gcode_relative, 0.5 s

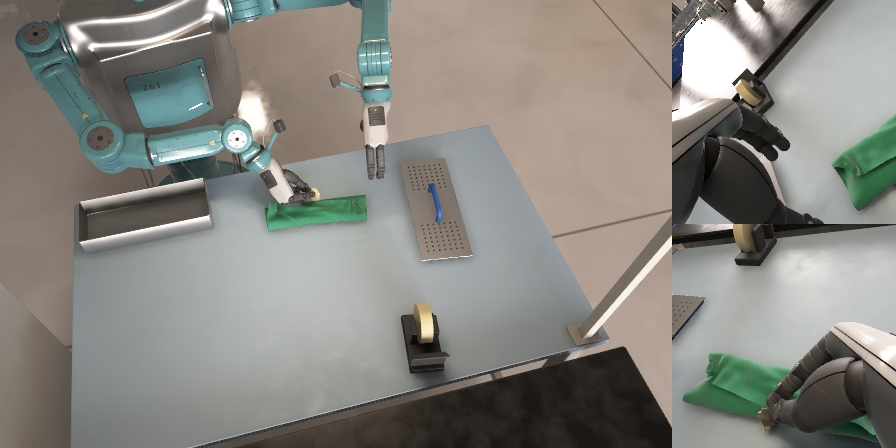R 562 222 878, -1 74 -67, 91 -27 -31, 0, tips 9 42 124, 17 49 125, 6 45 63. L 597 360 973, 0 0 -100, -96 28 0, 72, tips 15 -3 124, 22 -90 126, 4 -91 126. Base. Camera 1350 -39 1935, -53 22 -82, 39 92 -1

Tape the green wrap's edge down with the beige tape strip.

T1 G91 G1 X15.7 Y-4.5 Z-3.9 A-4.0 B-12.8 C0.5 S0.0
